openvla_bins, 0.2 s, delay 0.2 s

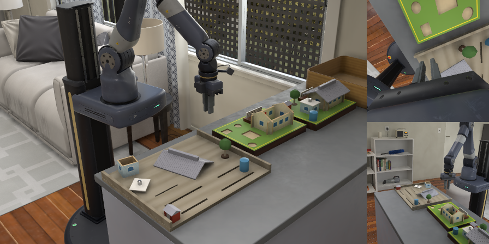R 93 -48 1620, 3 89 45, 57 35 -74, 16. Base. Camera 822, -3 -89 -44

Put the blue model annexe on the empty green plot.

99 139 108 128 131 130 37 128 128 128
